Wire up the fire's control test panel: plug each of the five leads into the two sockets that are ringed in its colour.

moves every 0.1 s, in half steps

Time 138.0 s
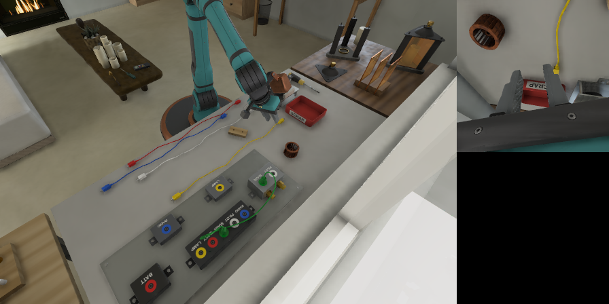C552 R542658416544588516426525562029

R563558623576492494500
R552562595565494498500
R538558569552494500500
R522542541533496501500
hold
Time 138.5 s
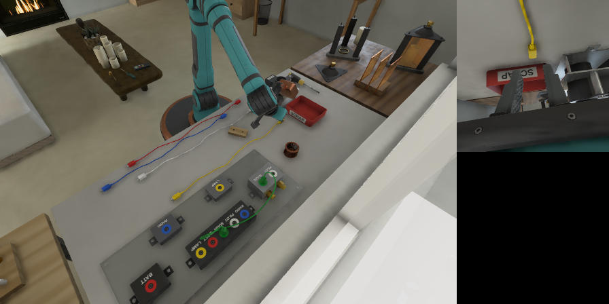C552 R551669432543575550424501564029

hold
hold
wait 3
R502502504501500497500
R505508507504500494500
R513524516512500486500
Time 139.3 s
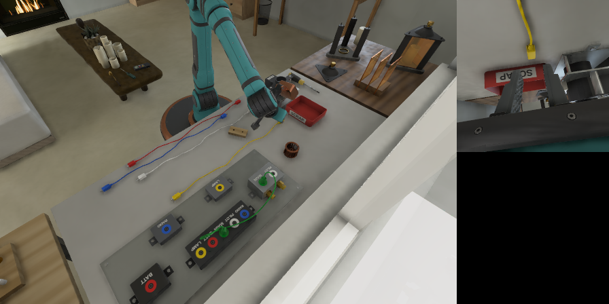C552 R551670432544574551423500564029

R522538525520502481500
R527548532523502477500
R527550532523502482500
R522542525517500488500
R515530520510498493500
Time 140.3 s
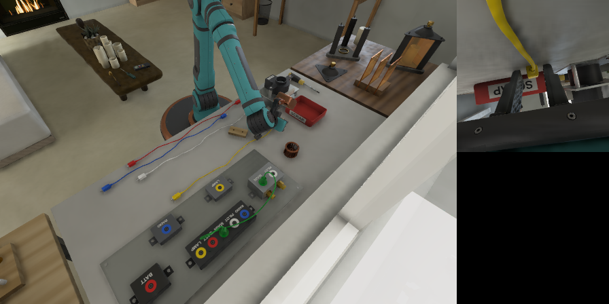C552 R557682439553557563424500565029

R500498500500500500471
hold
hold
R499498503
hold
hold
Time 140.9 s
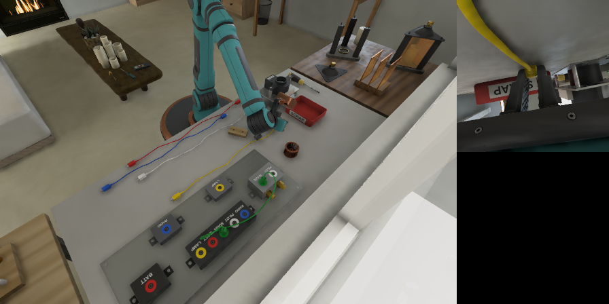C552 R557682439553557563424500565013

R499486503496500500500
R499468503492500497500
R499432503484500494500
R499400503476500491500
R497368499467500490500
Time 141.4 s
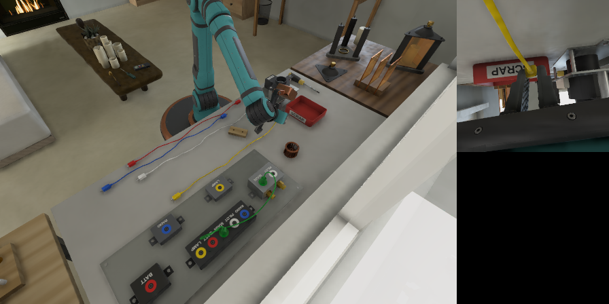C552 R557671439555561557424509564013

R493348494460500489500
R482346479452504494500
R466354462444508500500
R446374436434514509500
R426392414428520515500
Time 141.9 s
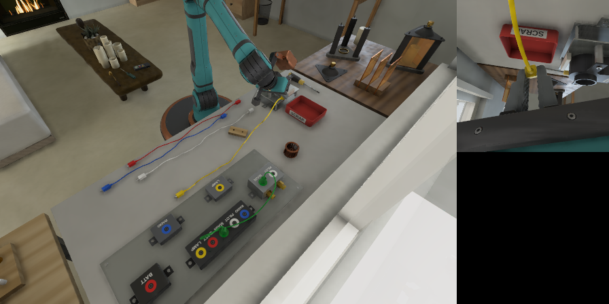C552 R551642432557577529426533559013

R411416394425522523500
R402434383426524530500
R396452375431522536500
R393466372434520539500
R391482368442516542500
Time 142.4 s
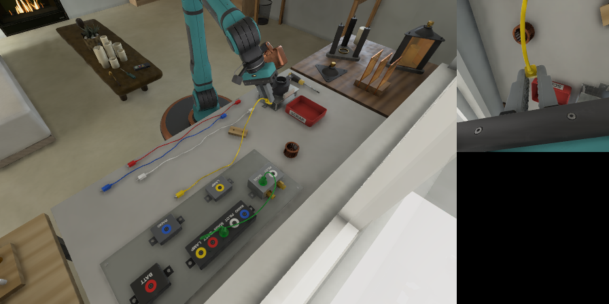C552 R531630407540589479426545550013

R389496367447514544500
R391510368452510546500
R391524368460508548500
R393538372467506549500
R396550375474504550500
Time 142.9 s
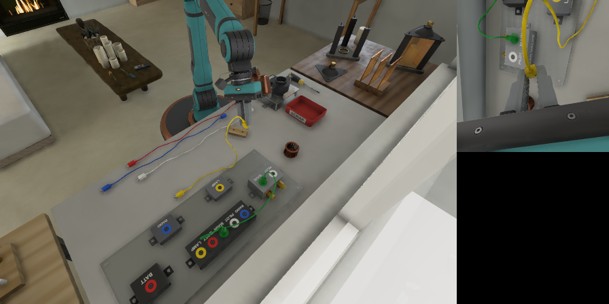C552 R511632382512587452417535543013

R402568383483500551500
R411584392488498549500
R425602410497496543500
R442612429500496537500
R462610451504494529500
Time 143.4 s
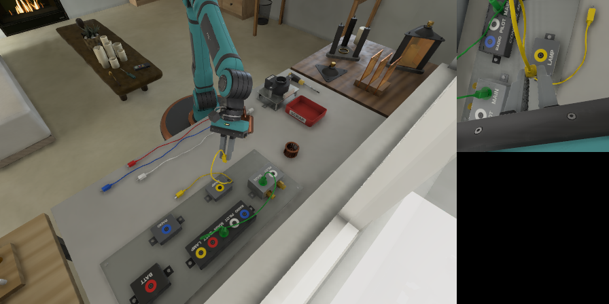C552 R493652359484582445408508539013

R478600470505494522500
R489568485506494513500
R496534495503498507500
R498508501
hold
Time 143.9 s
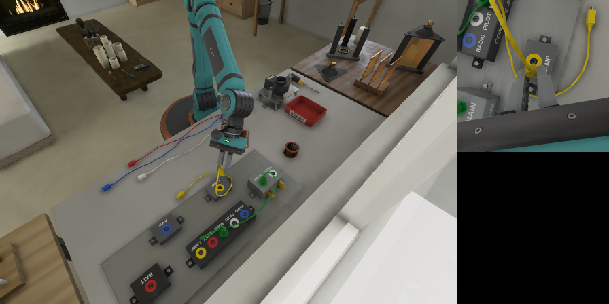C552 R491663356479581446407500537013

hold
hold
hold
R494506485
R487516471502498499500
R484526463
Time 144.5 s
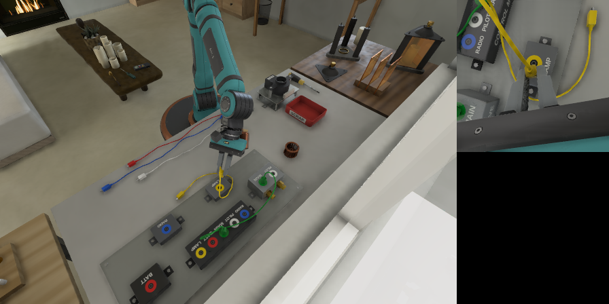C552 R490664354479582446407500536013

R487530469
R493526483
R498524494
R500520500
R499518503
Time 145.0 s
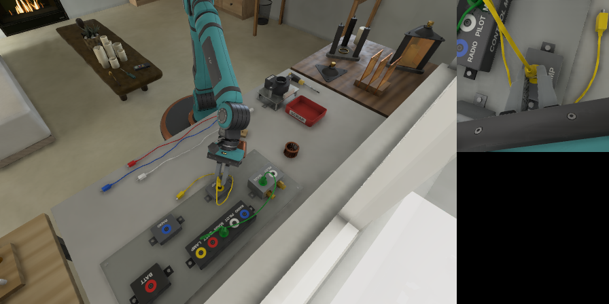C552 R489670349479582447407500536013

R499520503
R500522504
R502524504
R501524502
R499522503
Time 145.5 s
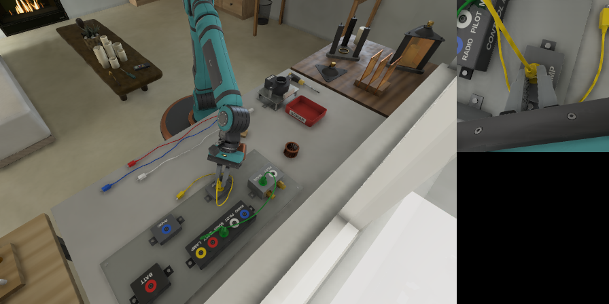C552 R489673349479581445407500536013

hold
R499514503
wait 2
R499504503
R500496504
R500494504
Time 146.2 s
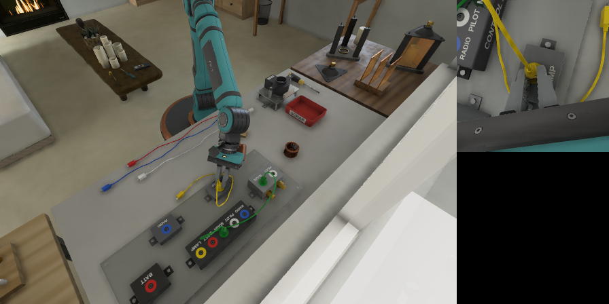C552 R489674349479581446407500536013

R500494504502500499510
R500494504500500500508
hold
hold
R501494502
R504486509497498499500
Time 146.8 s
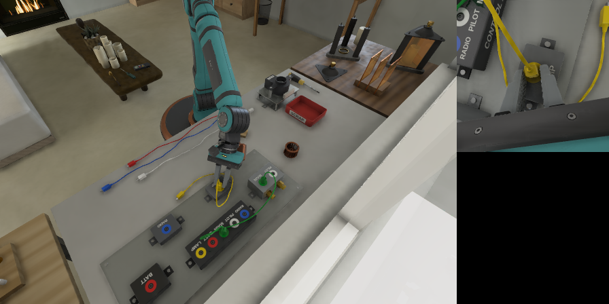C552 R489674349479582446407500536021

R508472518493498499500
R512442534489500494500
R515414546485504489500
R514394548482516477500
R507390543479532466500
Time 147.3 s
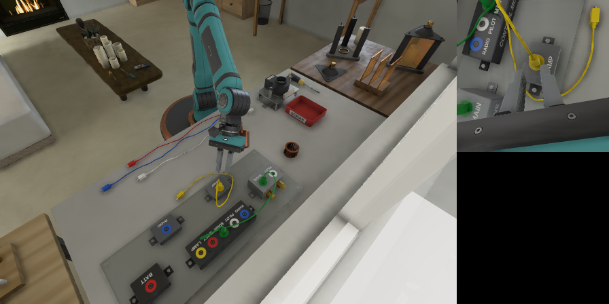C552 R491660357483578440409511539021

R497412529484552446500
R487442516490568430503
R476474506497582416500
R471494499502592412500
R467506499505596411500
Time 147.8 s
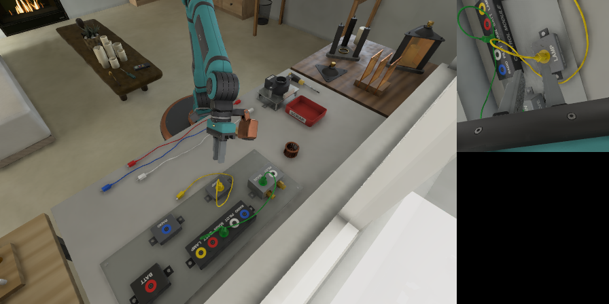C552 R488651359493582442458550576024

R466510497506600413500
R462512499507602414500
R462512497508606416504
R460514498507606421500
R457516497508606427500
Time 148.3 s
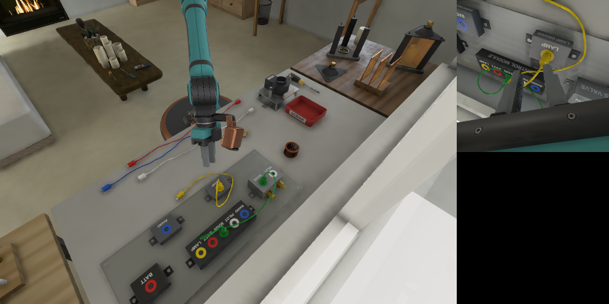C552 R480654358504586448551543575028

R457516497506604437500
R455516495504602444503
R457514497500596454500
R455514497497590462500
R455514497493584473500
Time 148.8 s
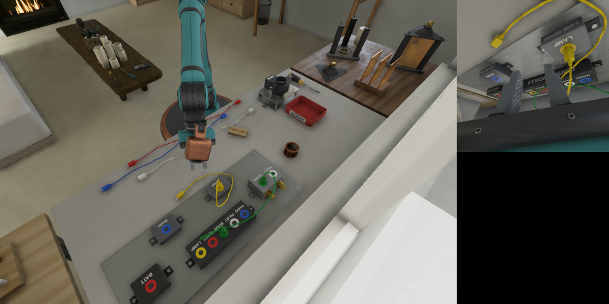C552 R471658356500586448597513520031

R455516497489578479500
R456516495484572487500
R456518495479564496500
R458520494477556501500
R460528493475548502500
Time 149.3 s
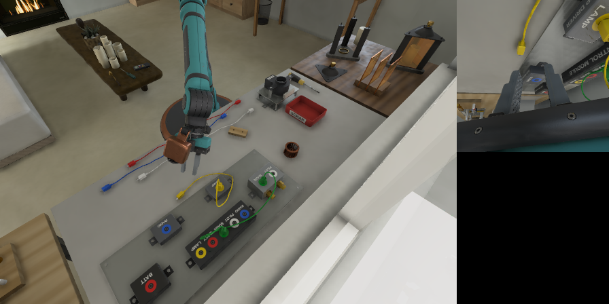C552 R462663355479579443596505472031

R465538489478540501500
R472546486483532496500
R484536487492520497500
R493520494497510497500
hold
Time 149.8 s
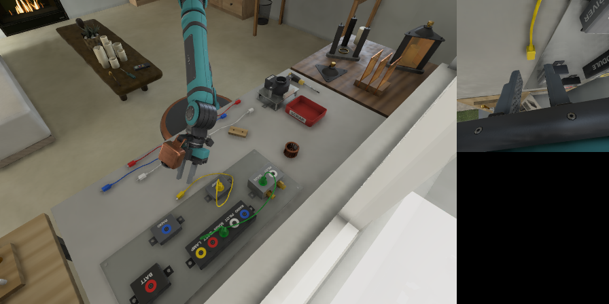C552 R457670352470575440589500455031

hold
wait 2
R498500501498502501500
R497502497495502504500
R493508494491502508500
R492512491487502510500
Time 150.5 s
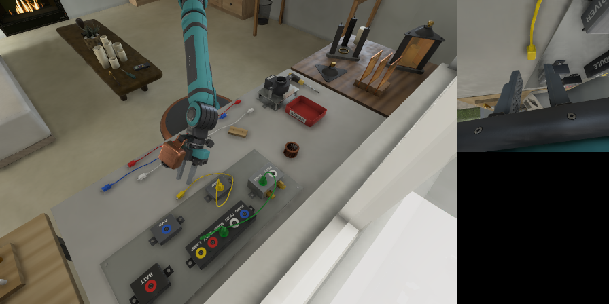C552 R457671351468573439589500454031

R491516489483502512500
R489518485481502510500
R489520485481500510500
R491520484482498508500
R491522484485498504500
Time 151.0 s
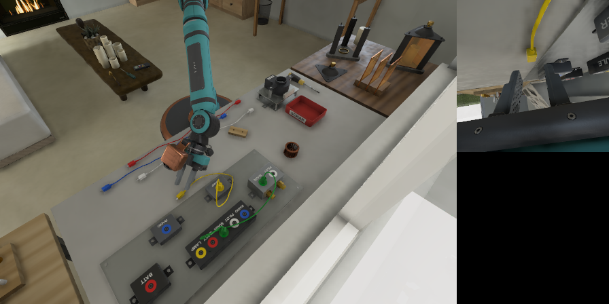C552 R455675348463562431588501453031

R491526484488498503500
R488528483
R488528483
R493522488498500501500
R495512493
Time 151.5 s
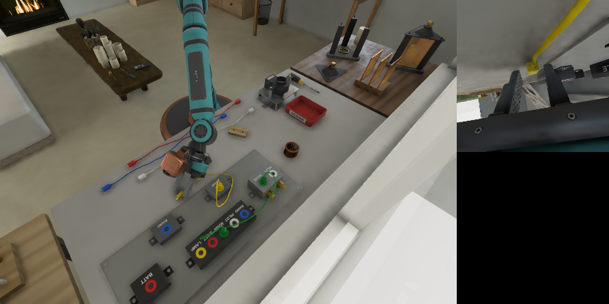C552 R453681344463558428589500454031

hold
hold
R501498502
R501498502500500500469
hold
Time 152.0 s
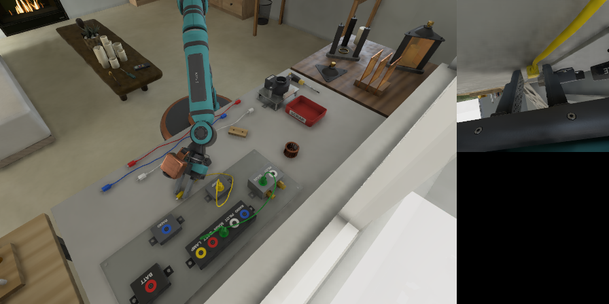C552 R453682344462558427589500454016

hold
hold
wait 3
R499488503498500501500
R499476503496500500500
R501448502492502497500
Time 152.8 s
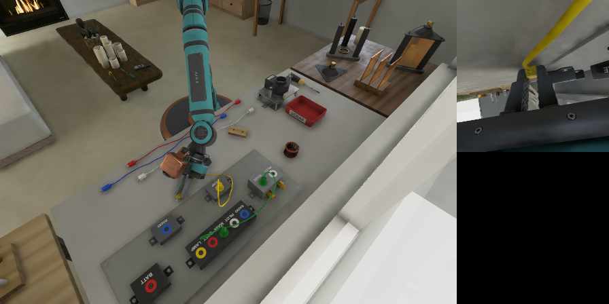C552 R453681344462557427589500454013

R502420499486506493500
R503398492483514486500
R508392483481522476500
R512410467484534463500
R517430454490544450500
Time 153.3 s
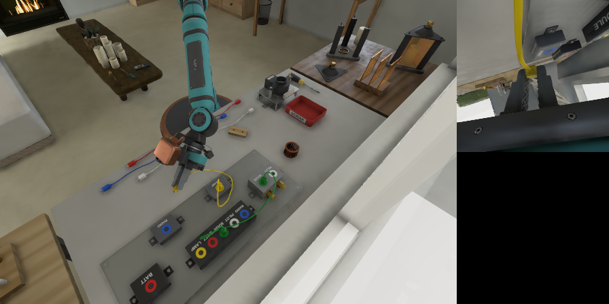C552 R454663341461554426582483445013

R521454443494552440500
R523468438498554434500
R523474438499554431500
R523476438502552429500
R523478438504548429500
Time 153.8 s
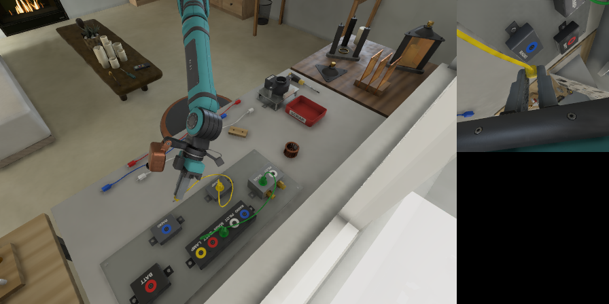C552 R458656328464571439540453421013

R525478437505546426500
R526478434508544423500
R526474433508544418500
R525474431511542413500
R527474430512538410500
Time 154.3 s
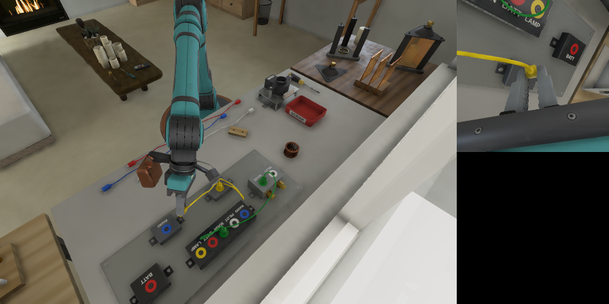C552 R463652316488587451490450414013

R527480430515532409500
R527490432517528412500
R525512441519522422500
R522536456520516435500
R516554471518510451500
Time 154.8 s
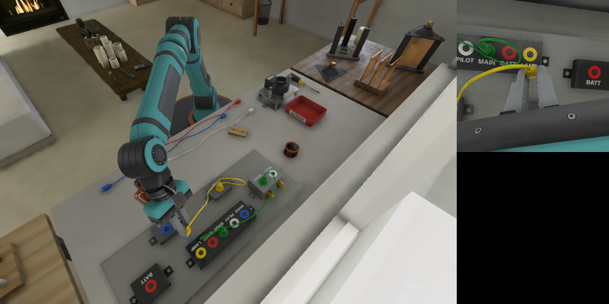C552 R469652301535586462446485417013

R513558484516506465500
R508542494
hold
hold
hold
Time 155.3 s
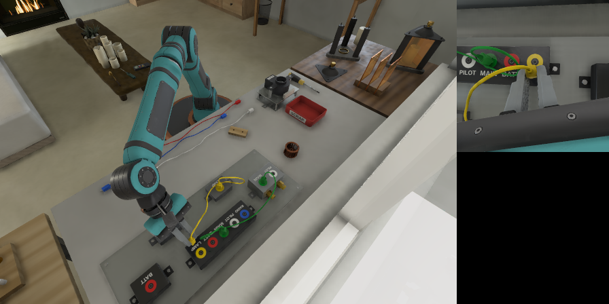C552 R471660298547582467443499418013

hold
hold
R511506491502502499500
R524514481
R531526476
R526530480
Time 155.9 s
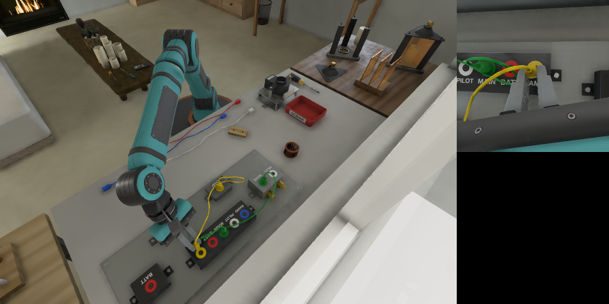C552 R474664295547582467442500418013

R516528491499500498500
R507522497
R503520501
R499520503
R499522503
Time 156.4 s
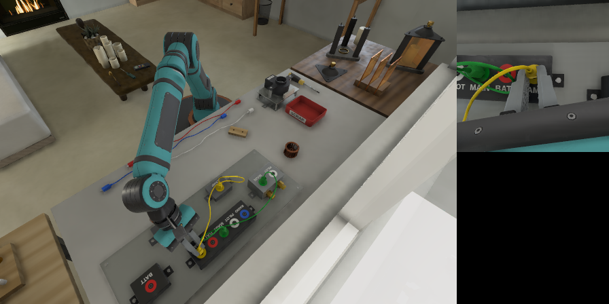C552 R476669294547582467442501418013

R499522503
R499524503
R499526503
R501524502
hold
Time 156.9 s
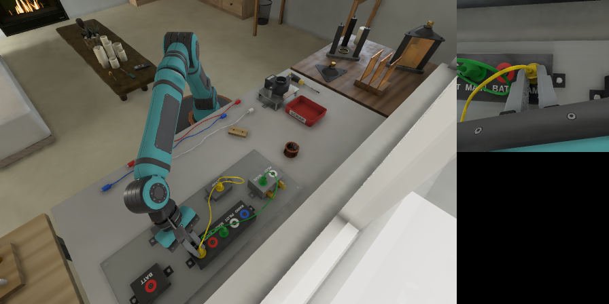C552 R476671294548581466442500418013

hold
R499506503
R499496503
hold
R499494503501500502510
R497494503499500503508
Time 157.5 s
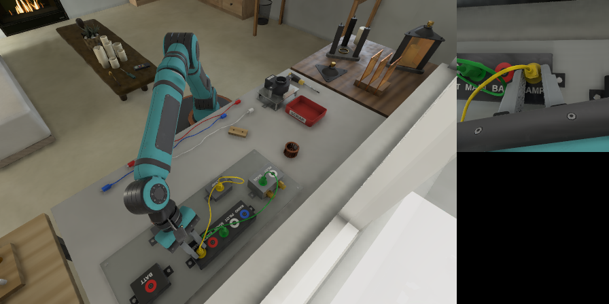C552 R476671294548582467442501418022

hold
hold
R502496504500502500500
R498492505499502498500
R492484508497502497500
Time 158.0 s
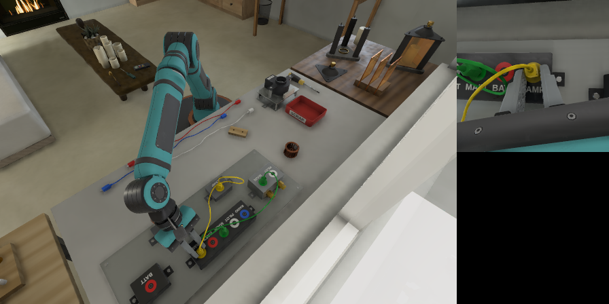C552 R476671294547582466442500419021

R481460517493500499500
R470434526487498501500
R463404535480488509500
R462388544473476518500
R477396558466458536500
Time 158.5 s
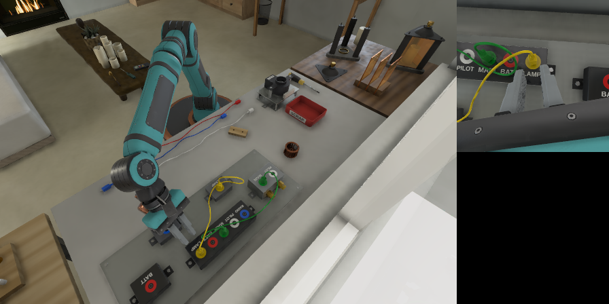C552 R469656300546579460449487415021

R497420573461442551500
R519454594459426567500
R529482609461416577500
R537500621464408583500
R542508628468402583503
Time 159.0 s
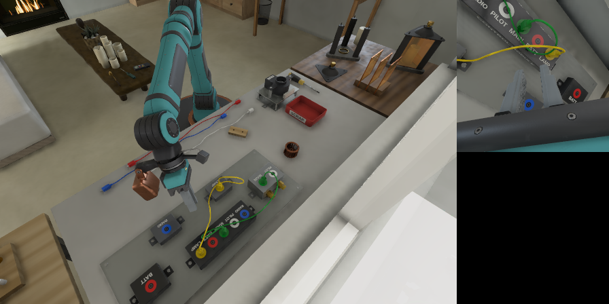C552 R473649320528586457516452414021

R544510633472398582500
R543510636477394579500
R545512642480390576500
R546512643485388572500
R548514647490386567500
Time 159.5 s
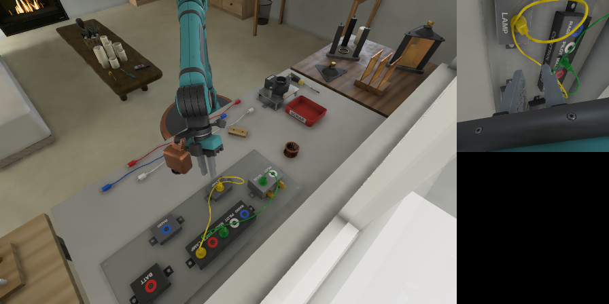C552 R482652349512590457590472466024

R548512649494384563500
R549514651498384557500
R549514651502384551500
R550514653505384543500
R550514653509386535500
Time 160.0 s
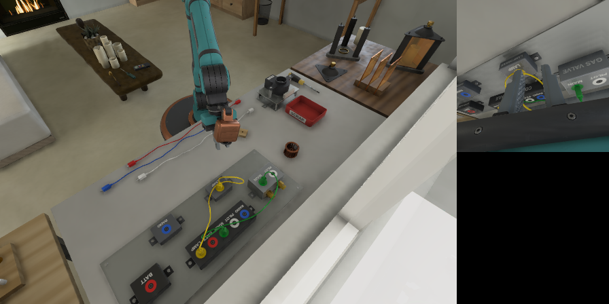C552 R492655380509593464588510547024

R550514653511388526500
R550514653514388518500
R552514652517390508500
R552514652520392500500
R552514652521394489500
